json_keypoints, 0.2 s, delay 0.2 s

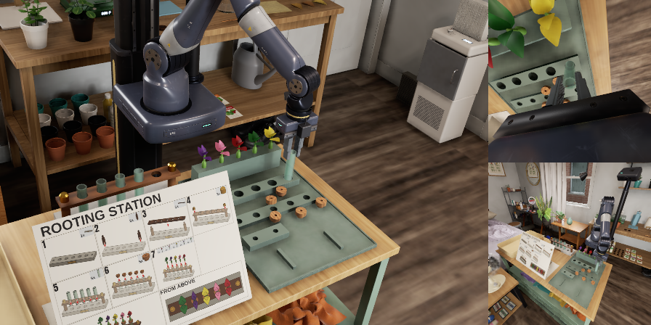R 505 174 114, 0 0 -100, 0 100 0, 24. Base. Camera 1536 -715 1019, -67 47 -58, 53 85 8
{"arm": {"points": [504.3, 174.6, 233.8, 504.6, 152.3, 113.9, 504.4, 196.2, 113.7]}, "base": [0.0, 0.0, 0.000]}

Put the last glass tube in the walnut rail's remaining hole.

{"arm": {"points": [502.6, 170.9, 285.9, 502.9, 160.7, 166.0, 502.9, 180.7, 165.9]}}
